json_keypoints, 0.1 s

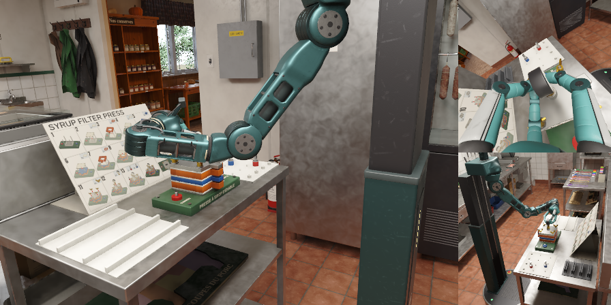R 464 74 181, -4 -89 -45, -50 41 -76, 11, tips 0 -5 148, 25 15 152, -6 3 150. Base. Camera -231 902 435, 53 -80 -27, -84 -54 -4
{"arm": {"points": [468.2, 181.2, 235.3, 471.4, 68.0, 192.9, 456.0, 80.5, 169.5], "thumb": [0.0, -5.3, 147.6], "index": [25.3, 14.6, 152.1], "middle": [-5.6, 3.2, 150.4]}, "base": [0.0, 0.0, 0.000]}

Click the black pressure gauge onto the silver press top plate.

{"arm": {"points": [468.0, 181.5, 235.1, 468.7, 70.3, 188.9, 458.7, 78.4, 173.6], "thumb": [0.0, -20.8, 149.1], "index": [16.9, 9.6, 147.1], "middle": [-12.1, 7.2, 146.9]}}
